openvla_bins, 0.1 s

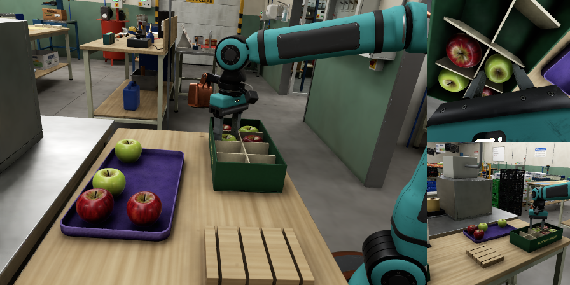R 35 -18 876, -8 92 38, -68 23 -70, 59. Camera 1238, 8 -92 -39

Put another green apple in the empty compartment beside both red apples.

128 128 129 128 128 128 172
